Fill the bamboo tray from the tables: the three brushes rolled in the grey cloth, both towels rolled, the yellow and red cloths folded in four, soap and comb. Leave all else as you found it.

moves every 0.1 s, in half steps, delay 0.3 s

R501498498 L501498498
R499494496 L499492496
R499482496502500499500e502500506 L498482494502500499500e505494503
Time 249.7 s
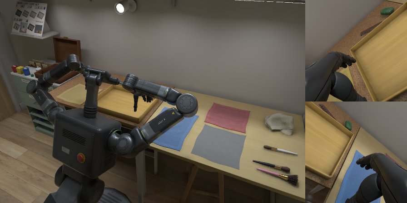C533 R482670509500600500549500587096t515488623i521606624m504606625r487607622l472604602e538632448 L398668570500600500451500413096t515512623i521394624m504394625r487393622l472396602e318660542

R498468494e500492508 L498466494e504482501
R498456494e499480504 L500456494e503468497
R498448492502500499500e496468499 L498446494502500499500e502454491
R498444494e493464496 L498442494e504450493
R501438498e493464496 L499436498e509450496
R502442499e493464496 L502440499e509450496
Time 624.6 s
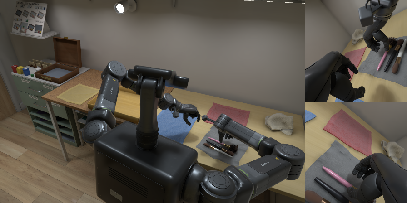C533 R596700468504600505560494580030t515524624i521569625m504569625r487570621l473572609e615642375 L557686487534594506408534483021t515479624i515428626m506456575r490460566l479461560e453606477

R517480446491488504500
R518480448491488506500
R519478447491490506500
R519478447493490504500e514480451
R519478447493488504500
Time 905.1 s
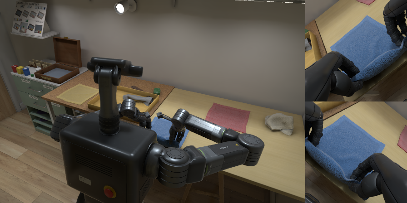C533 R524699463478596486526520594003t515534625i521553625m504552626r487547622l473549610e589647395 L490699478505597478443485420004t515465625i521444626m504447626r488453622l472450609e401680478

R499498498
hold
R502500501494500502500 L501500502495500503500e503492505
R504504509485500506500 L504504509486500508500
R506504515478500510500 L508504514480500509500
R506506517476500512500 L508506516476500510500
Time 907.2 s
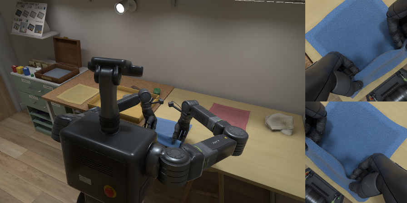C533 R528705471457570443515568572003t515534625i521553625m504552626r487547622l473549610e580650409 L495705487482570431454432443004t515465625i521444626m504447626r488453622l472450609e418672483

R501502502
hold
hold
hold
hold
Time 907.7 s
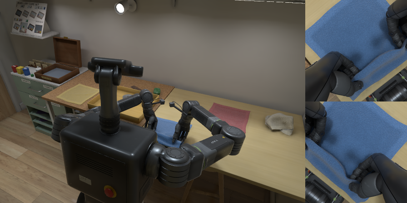C533 R529707472456567440514571569003t515534625i521553625m504552626r487547622l473549610e578651411 L496707488481567428455429446004t515465625i521444626m504447626r488453622l472450609e421672483

R499496498511502495500 L498496499511498493500r500499500
R499494498523504492500t500498499i500505501m499506500r499508501l498506501 L499494498519496487500t500502500i500495501m500494501r499492501l498493501
R499490496530504490500t500487500i500518501m500514500r499521502l497521502 L499492496527496485500t500513500i500484501m500482501r499479502l498482502
R499490496530504490500t500480499i500524500m500526500r499529500l499530500 L499492496527496485500t500521500i500480500m500477500r499471500l499473501
R499492496530504490500t500482500m500520500r500521500l501526499 L499494496527496485500i500481499m500484499r500478499l502474499
R499494498530504488500i499513499m500515499r502511498 L499494498527496485500t500512499m500485499r502488498
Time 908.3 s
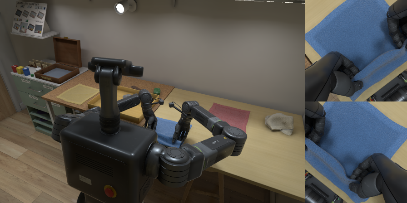C533 R529707472458574447517564575006t515534625i521555626m504555626r487551622l472552610e581650407 L496706489486574434452436440007t515466625i521442626m504445626r487448622l471447610e416673483

R500498500528502489500m500510500r502513499l502507499 L500498500527498485500m500489499r501488499
R501500502526502489500t500498500i500503500m500508500r501512499l501503499 L501498502526498487500m500490499r501489499
R498500501524500490500m500506500r500510499e510496483 L501498502524500488500m500493499r500491499
R498500501524500490500 L502500499524500488500
R499500502526500489500 L502500499526500487500m500500501
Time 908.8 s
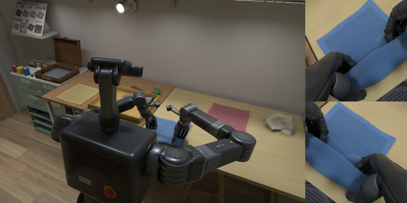C533 R529706473464588469525541588051t515514625i521580625m504580625r488578621l472582610e586650400 L496706489498588453447459426051t515486624i521420626m504420625r488421621l472418610e408675482

R501500502526500489500m500499500 L500500500526500489500m500504501r500502501
R500498500526500487500m500497501r500497501 L500498500526500489500r500504501
R500498500524500488500r500496501 L500498500524500490500m500504500
R499498502520500491500m500498500r500496501 L502500501520500491500r500503500
R499498504519500493500 L503498503518500491500m500501500
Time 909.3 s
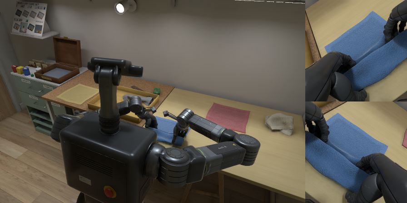C533 R530707475474596489528518594054t515513625i521580626m504583625r488586620l472583609e588651396 L497706490508596473444481419053t515487624i521420625m504417625r488415621l472417610e403677479

R499498504517500494500 L503498503516500492500
R501498504514500492500 L503498503514500492500
R501498504514500492500 L503498503514500492500
R501500504515500494500 L501498504515500494500
L500500500509500496500
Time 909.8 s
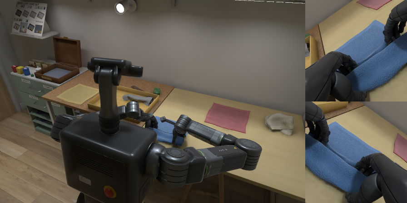C533 R530707476481598504529502596052t515513625i521580626m504581625r488581622l472583609e588653394 L498706492515598488443498418052t515487624i521420625m504420625r488419621l472417610e400679478

R498498501
hold
hold
hold
R499498498
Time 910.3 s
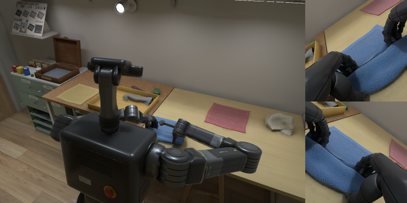C533 R530707477485598513529492596053t515513625i521580626m504581625r488581622l472583609e588655392 L499707493520598496443508418052t515487624i521420625m504420625r488419621l472417610e398681476

R499498498501500498500t500497500i500503500m500503500r500503500l500503500 L500496500502500499500t500502500i500497500m500497500r500497500l500497500
R500496500505500497500t500491500i500509500m500509500r500508500l500508500 L500496500506500498500t500508500i500491500m500492500r500492500l501494500
R500496500507500496500 L500494500507500496500i500491500m500491500r500491500l501494500
R500494500509500496500 L500494500509500496500t500507500
R501494502511500495500l500501500 L501494502511500495500t500503500l500497499
R501494502511500495500e501500498 L501496502511500495500
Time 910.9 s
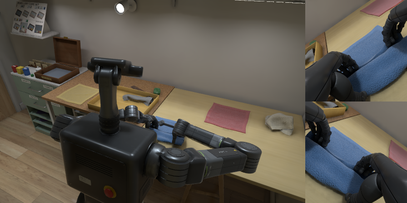C533 R530707478487598515528489595066t515506625i521588626m504588625r488588622l472590609e588656392 L499706493521598499443511418065t515493624i521413626m504413625r488413621l473411609e398681476

R501494502511500495500 L500496500511500495500
R501494502511500495500 L500494500511500495500e493500498
R499494502511500495500 L500494500511500495500
R500494500513500495500 L500494500513500495500
R498494499515500494500 L499494498514500492500
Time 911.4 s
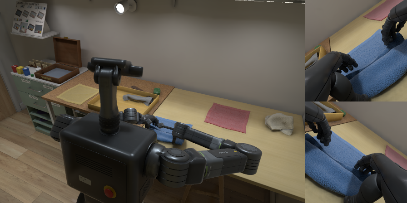C533 R531706479490597523528480594070t515504625i521589626m504589625r488589622l472591609e588656391 L500705494524597507444520420070t515496624i521411626m504411625r488410621l473409609e397682475

R499494496516500492500 L499494496514500492500
R497492497516500492500 L499492496514500492500
R497492497516500492500 L499492496517500494500
R497492497517500494500 L499492496517500494500
R497494495515500494500 L498492494516500492500
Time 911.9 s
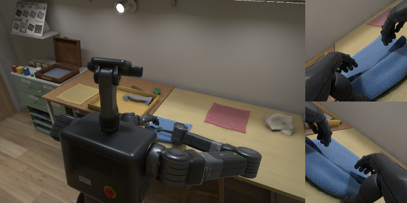C533 R531705479496594534526468591070t515504625i521589626m504589625r488589622l472591609e588659390 L500704494530594518445532422070t515496624i521411626m504411625r488410621l473409608e394683473

R497494497515500494500 L497494495514500492500
L497496497511500495500
R499496498
hold
hold
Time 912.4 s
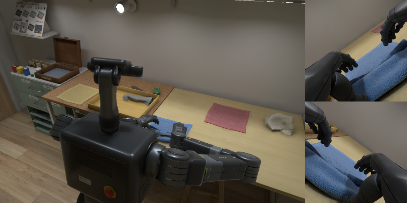C533 R531703479501588547524454586070t515504625i521589626m504589625r488589622l472591609e587663387 L500703494536588530448546428070t515496624i521411626m504411625r488410621l473409608e392686470

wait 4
R498496501
hold
hold
R499498498
R499498498502500499500
R499496496494500502500t500504500i500496500m500496500r500497500l500497501 L497496497495500503500t500498500r500505500l500504501
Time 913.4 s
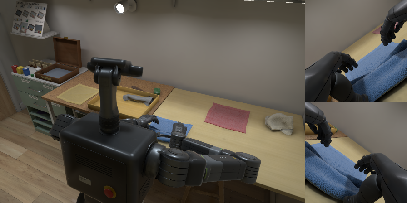C533 R531703479501588547524454586070t515504625i521589626m504589625r488589622l472591609e587663387 L500703494536588531448546428070t515496624i521411626m504411625r488410621l473409608e392687470

R497492490483500506500t500510500i500495500m500497500r500495500l500495501e506474509 L494492491484500508500t500490500i500504500m500503500r500506500l500505501e509480518
R498486486473500509500t500501500i500499500m500498500r500498500l500497501 L490486486474500513500t500497500i500502500m500502500r500502500l500502500
R498486484470498510500t500505500i500497500m500498500r500497500l500497500 L490486484471500516500t500493500i500503500m500502500r500503500l499501499
R497486482468498512500t500498500i499500500r499500500l500501500 L489486482469502516500t500502500m500502500r500499500l499496499
R498486484468498512500i500499500m500499500 L490486484469502516500m500502500
R496490485470500512500r500501500 L490490484471502516500
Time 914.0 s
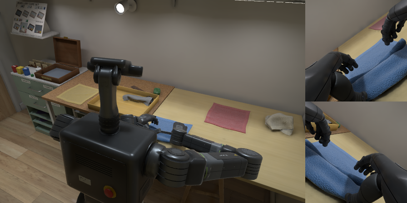C533 R530701477496594533526469591063t515509625i521586626m504587625r488586622l472587610e588658389 L498701492529594518445531422062t515490624i521413625m504412625r488414621l473416611e394683473

R492496486472500511500 L490498486472500513500l499496499
R492502486474500511500 L492504484474500513500
R492506486476500510500e501482510 L492504486476500512500l499497499
R492506486476500512500 L492504486476500510500l500498499
R492506486474500513500 L492504486476500510500
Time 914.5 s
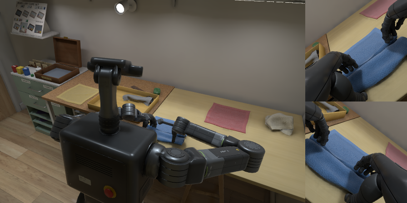C533 R529700473486598511527493596062t515508625i521585626m504585625r488586622l472588610e589652391 L496700488517598496442507419062t515491624i521414625m504414625r488414621l472413610e397679477

R493506489480500509500 L493508487480500509500
R496510493489500505500 L496510493l500498499
R497514497494500502500 L497514497495500503500
R499516496496500501500 L497516497496500501500l499498499
R499514498 L498516499496500501500l499497499
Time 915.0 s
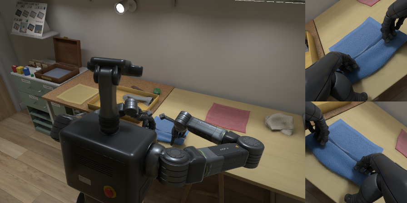C533 R527703469477597492527514595062t515508625i521585626m504585625r488586622l472588610e589649393 L494703484508597477442486420062t515492624i521414625m504414625r488414621l473414610e400678478

R499514498498500501500 L498516499
R497512495498500501500 L497510495
R493506487500500500500 L495506489
R491504482502500499500 L492504484502500499500r499501500
R488504478502500499500 L489504480502500499500e487500499
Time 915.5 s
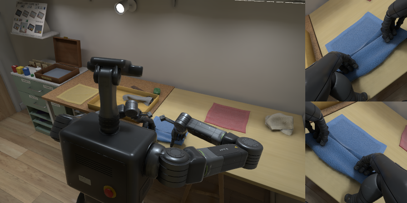C533 R527706469476597490526516595062t515508625i521585626m504585625r488586622l472588610e588651394 L493706483507597475442484420062t515492624i521414625m504414625r488414621l473415610e400679477

R488504478502500499500 L488504478502500499500
R488504476502500499500r499499500 L489504480502500499500m500501500r500501501
R488502478502500499500m500499501 L488504478502500499500i500501500
R488504476502500499500i499500500 L488504478502500499500
R488504478502500499500 L490504478502500499500
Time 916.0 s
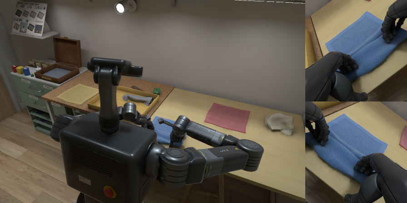C533 R525707465477597492527514595062t515508625i521585626m504586625r488586621l472588610e589652392 L491706480508597477442486419062t515492624i521414625m504414625r487414621l473415610e397679477

R488504476502500499500 L491504480502500499500
R488506478505500497500e501502496 L489504480505500497500m500501501
R489508480513500493500 L489506480511500493500r499502500
R491510482516500492500 L491508482516500492500
R491510482518500491500 L491510482518500491500
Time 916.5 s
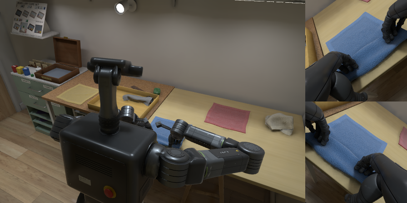C533 R522707461479598496527510596062t515508625i520586626m504586626r487586621l472588610e589653390 L489707476510598481442490419062t515492624i521415625m504414625r488414622l473415610e395681476

R491510482518500491500i501499500r500499501 L492512484521500493500
R489510482520500491500 L492512484520500491500r500501500
R489512482521500493500 L492510484520500491500m500502500
R491512482521500493500 L491510482518500491500
R491512482520500491500m499498500 L492512484520500491500
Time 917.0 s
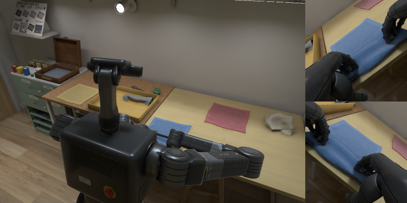C533 R521709457488598513527491596062t515508625i521586626m504586626r487586622l472588610e589658387 L488709473518598498442509419062t515492624i521415625m504414626r487414622l473415610e389684471

R492514484524500488500i500499499m499498499r501499500 L494514485526500487500m500502499
R492514486528500487500r501499499e490534486 L494514485529500486500
R493514487530500488500 L494514485529500486500
R493514487530500488500m500498500 L493514487529500486500r501501499e475514469
R493514487529500486500r500499500 L493514489529500486500e475512469
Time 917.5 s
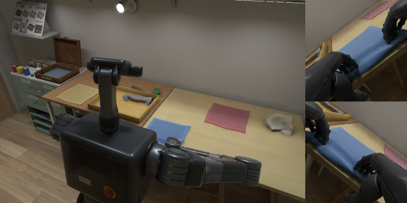C533 R520711455497594533525469592062t515508625i521585625m503586625r488586622l472588610e587666383 L486711471528594518444531423062t515492624i521415625m504414625r487414622l473415610e384689464

R493514487529500486500i500499501m501498500 L495514489529500486500e477512467
R493514489529500486500 L495514489529500486500r500501500e480514464
R493514489531500486500i499499501 L495514489529500486500m499502500e483514465
R493514489531500486500r499499500 L493514489531500486500e484514469
R493512489524500490500 L496512491524500490500m500503500r500500501e490510476
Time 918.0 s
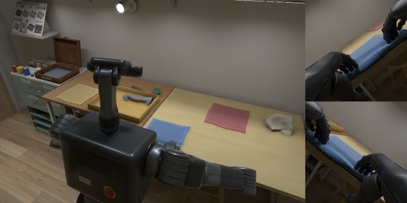C533 R519714453508583555519444581062t515508625i521586625m504586625r488586621l472588610e583675379 L485714469539583541450556434062t515492624i521415625m504414625r488415621l473415610e378692456

Rm500497500 L497508495513500495500
R498502499504500499500
hold
Ri501498500
Rt500502500m500496501r500497500 Lt500497500i500503500m500504500r500503500
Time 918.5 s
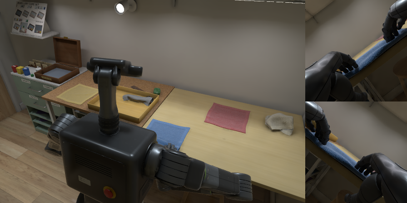C533 R518716452514572568515430570062t515508625i520586626m504585625r487585621l472588610e581680377 L485715468544572553455569444062t515492624i521415625m504415625r488414622l473415610e376694451

R500498500t500504500i501496500m500495500r500495500l501498500 L502498499t500495500i500505500m500505500r500505500l499500499
R501496502i500496500m500495500 L502496501t500495500l499500499
R501496504t500504500i500496500m500494500r501495500l500498499 L502494501t500495500i500505500m500505500r500505500l499499499
R501496504t500504500i500496500m500495500r501495500l500497499 L503494503t500496500i500505500m500505500r500505500l500497498
R501494504i500495500m500495500r500495500l500497500 L503494503t500496500i500505500m500505500r500505500
R501494504t500504500i500495500m500494500r500495500l500495500 L503494503t500496500i500505500m500505500r500505500l499492498
R501494504t500504500i500495500r500495500l500495500 L502494501t500496500i500505500m500505500r500505499l499492498
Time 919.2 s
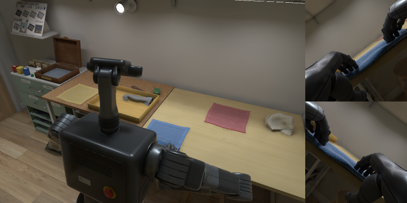C533 R518715452514572568515430570056t515512625i521583626m504582626r487581622l473585610e581680378 L485715468544572553454569444054t515487624i521418626m504418625r488418622l473418611e376694451

R499494504t500504500i500495500m500494500r500495500 L502494501t500496500i500506500m500505500r500506499
Rt500504500i500494500m500494500r500495500l500496500 L502494501t500496500i500506500m500505500r500506500
R499494502t500504500i500494500m500494500r500495500l500495500 L503494503t500496500i500506500m500505500r500505500
R501494502t500505500i500494500m500493500r500495500l500495500 Li500506500m500505500r500505500
R501494504t500505500i500493500m500493499r500494500l500495500 L503494503t500497500i500507500m500505500r500506500
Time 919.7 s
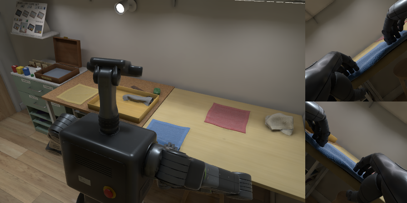C533 R518714453514572568515430570044t515517625i521577626m504576626r488575622l473579609e581679378 L486714469544572553454569444042t515481624i521425626m504424625r488424621l473410609e376694452

R501494504t500505500i500493500m500493499r500494500l500495500 Lt500497500i500507500m500505500
R501494504t499505500i500493500m500493499r500494500l500495500 L503494503t500496500i500507500m500505500r500505500
R501494502t499505499i500493499m500494499r500494500l500495500 L502494501t500496500i500508499m500505500r500506500
R501496502t500506499i500492499m500494499r500494500l500495500 L501494502t500496500i500508499m500506500r500506500
R501496502t500505500i500493500m500494500r500494500l500495500 L500494500t500496500i500507499m500506500r500506500
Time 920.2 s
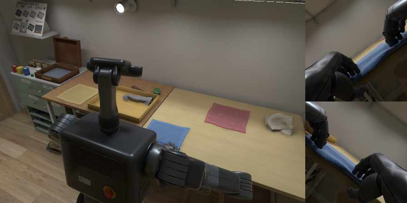C533 R518712454514572568515430570030t516524625i521569626m504569626r487568622l473572609e581679378 L486712470544572553454569444029t515476624i521433626m504431625r488431622l472410609e377694452

R498494501i500494500m500495500r500494499l500495500 L500494500t499496500m500506500r500507499
R498494501t500503501i500494500m500494500l500495500 L500494500t499496500m500506500r500506499
R500494500t500505500m500495499l500495500 L501494502t500496500m500506500
R501494502t500506499 L501494502t500495500m500504499
R501494502t500506498i499494498r500494500l500493500 L500494500t500495500
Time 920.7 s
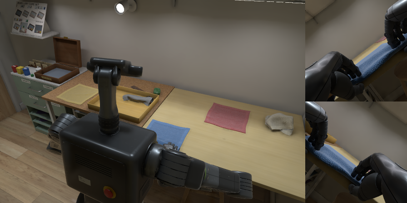C533 R518711455514572568515430570014t515531625i521560626m504561626r487559622l472563609e581678379 L487711470544572553454569444015t515470625i521442626m504439626r488440622l472410609e377694453

Rt501510496i499491497m501495498r500493500l500493500 L500494500t500495500
R500494500t501512496i499490497 L502494499t500496498i500503499m501503499r500506500
R498494501t501512496m500495498 L502494501t501491496i499506498m501505498r500508500
R498494501 Lt501488495i499508497m500506498
Rr500498500 L500496500t501488496i499507498
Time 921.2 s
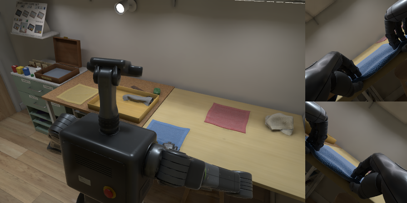C533 R518710455514572568515430570005t515536624i521555625m504558626r487554622l472555609e581678379 L487710470544572553454569444008t515465625i521443625m504443625r488442621l472410609e377694453

Rt501511497l500499500 Li500507498m500504499
R500498500t501509498i500494498
Rt501508498m501497499
Rt500506498i500495498r501498499
Rt500505498l500499500
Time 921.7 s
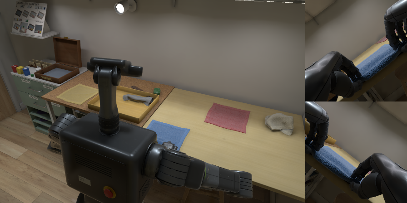C533 R518709455514572568515431570004t516537624i521555626m504557625r487551622l472552609e581678379 L487709470544572553454569444003t515463624i521446625m504446625r488450622l472410609e378694453

Rt500503499i499496499m500497499 Lt501490497i499505498
R500500500 L500500500
Rr500499500
Rt500503500i500497499 Lt501491497
R500500500m500498500 Lm500503499
Rt500502500 Lt501492497
Rt500503499r500498500 Li500505499
Rl501499500
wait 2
Lt501492498i500504498
Lt501493498
Lm500502499
Li500503499
R501498502498500501500 L501498502i500504499
R503492503491500504500e508484508 L502492506491500504500
R508486506482500509500 L503486510482500509500
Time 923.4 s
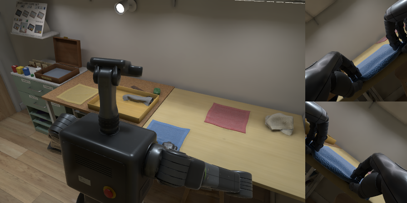C533 R518709455514572568515430570005t515535625i521554626m504556626r487549622l473550609e581678379 L487709470544572553454569444003t515464624i521445625m504446625r488450622l472410609e378694453

R511482510474500513500 L503480512474500511500
R509480510472500513500 L505480511474500511500e520484536
R507478511474500511500 L505478511474500511500
R509480510474500511500 L503480512474500513500t500494498
R509482510474500511500 L503482512474500513500i500503499
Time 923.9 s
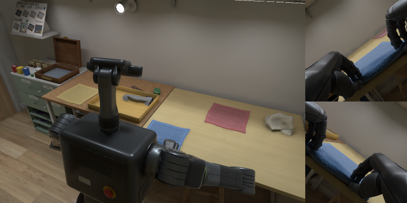C533 R519707456509581558519441579005t515535625i521554626m504556626r488548622l473550609e583674381 L487707472540581543451559436003t515464624i521446625m504446625r488450622l472410609e379693456

R507486511474500513500 L505486511474500513500
R505488511474500513500e511462518 L505488511474500511500
R507488511474500511500e511460518 L505488513474500511500
R507486513474500511500e511462518 L505486513474500513500
R507488513474500511500e508466514 L505486513474500513500
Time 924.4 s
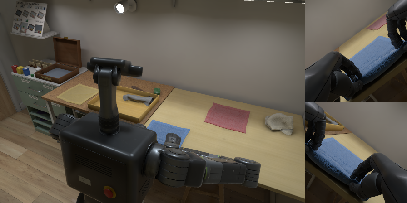C533 R521704459499593537524464590005t515535625i521554626m504555626r488548622l473550609e587664385 L489703474530593522445536425003t515464624i522446625m504446625r488450622l472410609e386688466

R507488513474500513500e505468513 L505488513474500513500
R507488513476500512500e505468513 L505488513474500511500
R507492513476500510500e504472514 L506492515476500510500
R508494514476500510500 L508494516476500510500
R508496516474500511500 L509496518476500510500
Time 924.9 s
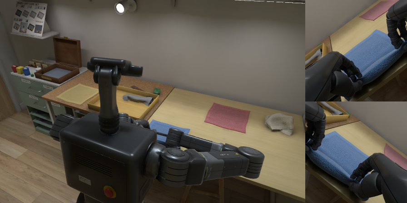C533 R522701461489598516527487595005t515535625i521554626m504555626r488548622l473550609e589655388 L490701477520598501442513419003t515464624i522446625m504446625r488450622l472410609e393683473

R509498518474500511500 L508498516476500512500
R509498518476500510500 L509496518476500512500
R508498516478500512500 L509498518476500510500
R508500514478500512500 L506500517478500510500
R508502514480500509500 L506504515480500509500
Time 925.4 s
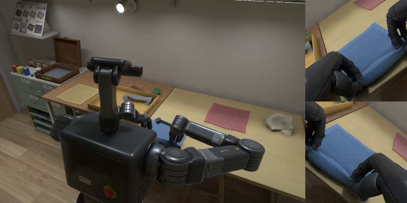C533 R524701465480598497527508596005t515535625i521554626m504555626r488548622l473550609e589651392 L492700480511598483442492419003t515464624i522446625m504446625r488450622l472410609e398681476

R508504514481500507500 L508504514484500508500
R508506514483500506500 L505506513484500508500
R507506513482500509500 L507506513483500506500
R507506513484500508500 L505506513483500506500
R504502507489500505500 L504502507489500505500
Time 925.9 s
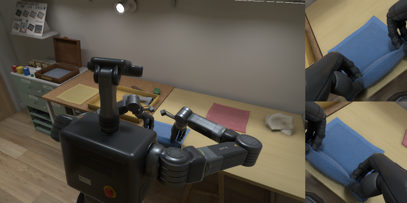C533 R526702468471593479525529592005t515535625i521554626m504555626r488548622l473550609e587649397 L494701484502593464444471422003t515464624i522446625m504446625r488450622l472410609e405678479

L501500502
hold
L498498499500500500500
hold
hold
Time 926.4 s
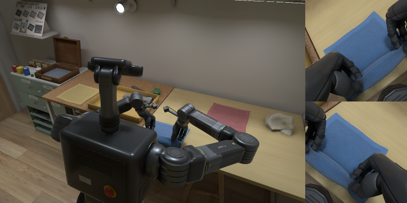C533 R527702470467590471524537590004t515535625i521554626m504555626r488548622l473550609e586649399 L495702485498590457445463425003t515464624i522446625m504446625r488450622l472410609e408678480

hold
R503500503 L501500504
R504504509 L504502509
R505504511 L505504513
R505504511 L505504513
R507504511e498496507 L505504511
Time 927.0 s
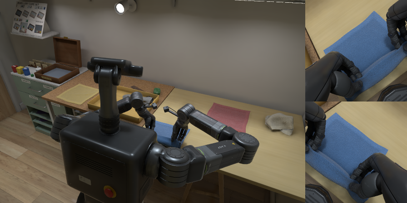C533 R527703470467590472524537590004t515535625i521554626m504555626r488548622l473550609e586649399 L495703486498590456445463425003t515464624i522446625m504446625r488450622l472410609e408678480

R507504511 L506504509e503494505
R507504511502500499500 L504504509502500499500
R504506509 L504506509
R504508507504500499500 L504508507504500499500
R504508507 L504508507503500497500i499503499
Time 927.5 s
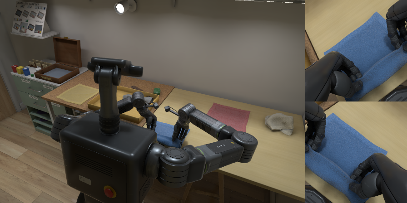C533 R529704473467590471524537590004t515535625i521554626m504555626r488548622l473550609e586649400 L497704489498590456445463425002t515464624i522446625m504446625r488450622l472410609e409677480

R504508507503500497500 L502508508503500497500
R504508507503500497500 L502508508
L501504504502500499500
hold
hold
